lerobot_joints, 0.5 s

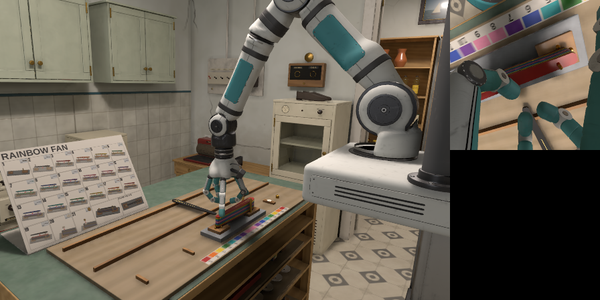R joints -3 35 119 -3 29 -7, 493 20 96, -5 -3 -100, 97 22 -5, 28, tips 0 -22 133, 105 -34 136, 13 18 132, -13 18 133, -99 -34 140. Torso joints 820. Base. Camera -70 803 480, 58 -79 -21, -81 -59 2
{"j1.pos": -3.3, "j2.pos": 34.8, "j3.pos": 119.2, "j4.pos": -2.7, "j5.pos": 28.9, "j6.pos": -6.9, "grip.pos": 18, "thumb_x.pos": 0.0, "thumb_y.pos": -22.3, "thumb_z.pos": 132.7, "index_x.pos": 105.4, "index_y.pos": -34.4, "index_z.pos": 135.6, "middle_x.pos": 12.8, "middle_y.pos": 17.9, "middle_z.pos": 132.5, "ring_x.pos": -12.7, "ring_y.pos": 17.9, "ring_z.pos": 132.8, "little_x.pos": -99.3, "little_y.pos": -34.4, "little_z.pos": 140.0, "t1.pos": 819.7, "forward.pos": 0.0, "left.pos": 0.0, "turn_left.pos": 0.0}

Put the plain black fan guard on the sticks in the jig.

{"j1.pos": -1.1, "j2.pos": 41.5, "j3.pos": 105.0, "j4.pos": -2.7, "j5.pos": 34.0, "j6.pos": -52.0, "grip.pos": 19, "thumb_x.pos": 0.0, "thumb_y.pos": -22.9, "thumb_z.pos": 132.6, "index_x.pos": 112.5, "index_y.pos": -36.3, "index_z.pos": 129.5, "middle_x.pos": 12.7, "middle_y.pos": 17.7, "middle_z.pos": 132.1, "ring_x.pos": -13.2, "ring_y.pos": 18.7, "ring_z.pos": 133.0, "little_x.pos": -112.0, "little_y.pos": -36.6, "little_z.pos": 129.5, "t1.pos": 819.6, "forward.pos": 0.0, "left.pos": 0.1, "turn_left.pos": 0.0}
